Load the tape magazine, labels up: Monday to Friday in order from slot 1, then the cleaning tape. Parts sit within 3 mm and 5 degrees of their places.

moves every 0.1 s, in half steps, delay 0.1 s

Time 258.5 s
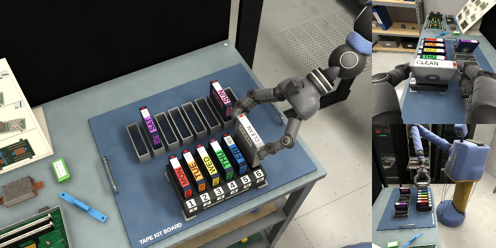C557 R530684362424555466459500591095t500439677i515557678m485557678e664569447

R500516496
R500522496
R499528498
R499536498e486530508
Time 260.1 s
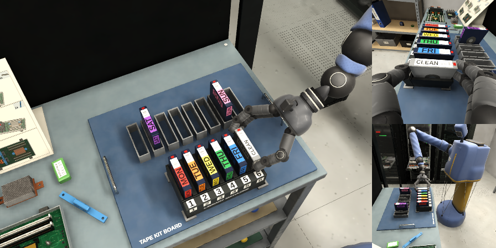C557 R530700362423554466459499591095t500439676i515557678m485557678e658584452

R501522497e490508499
Re490508499
hold
hold
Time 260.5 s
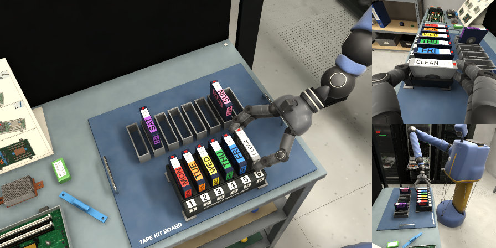C557 R530700362423553466459499591095t500439676i515557678m485556678e657584451

R500512496t500517500i500486500m500486500
R500504496t500501500i500500501m500500501
R500498496t500499500i500502500m500501500
R500496496t500498500i500503500m500503500
R500494496t500497500i500503500m500503500
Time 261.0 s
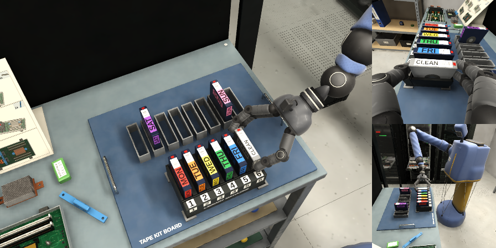C557 R530700363423554466459500591098t500437676i515558678m485558678e657583451

R501492497t500493500i500508500m500508500
R501482497t500491500i500510500m500510500
R501470497t500495501
R503450496t500498500
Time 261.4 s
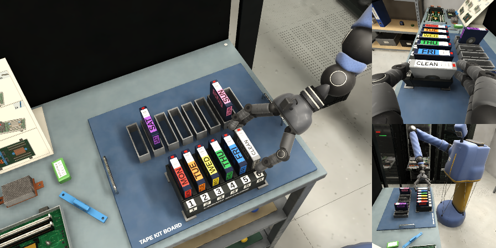C557 R530699363423555466459500591109t500432676i515564678m485563679e658581451

R508432498t500501500e529450486
R520418503496504497500e549438489
R534416509491506496500e568442495
R560430518488508495500e589456508
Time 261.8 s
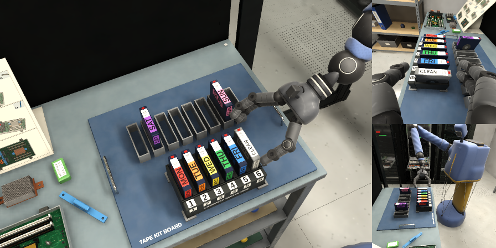C557 R532686363423555466460501592118t500429676i515569678m485569678e665571448

R579446523488508495500e604472519
R587464526488508495500e606486524
R584476525488508495500e601496522
R564486517
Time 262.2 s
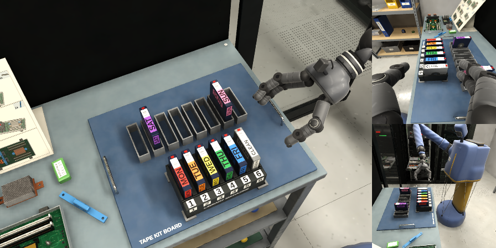C557 R547674368423554467466510594118t500429676i515569678m485569678e685563451

R542492511
R523498504499500498500
R512500500
hold
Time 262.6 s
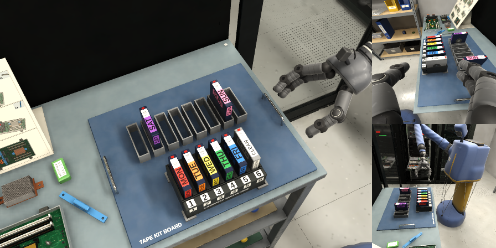C557 R557672371423554466469514594118t500429676i515569678m485569678e697563453

R501498497
hold
hold
hold
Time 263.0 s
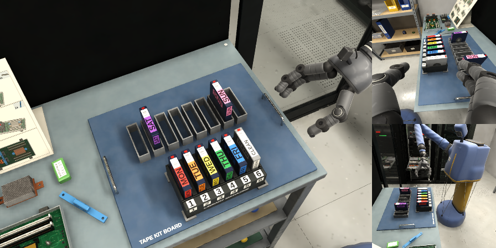C557 R558672372423554466469514594118t500429676i515569678m485569678e698563454

hold
hold
hold
hold
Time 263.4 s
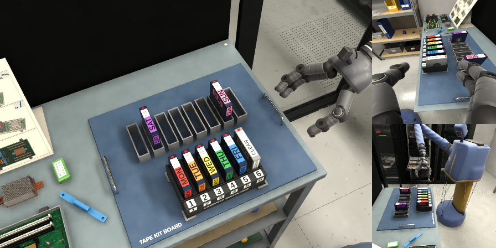C557 R558672372423554466469514594118t500429676i515569678m485569678e698563454

hold
hold
hold
hold
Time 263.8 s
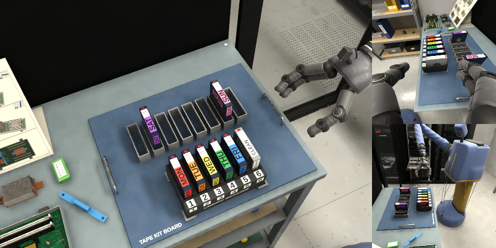C557 R558672372423554466469514594118t500429676i515569678m485569678e698563454

done
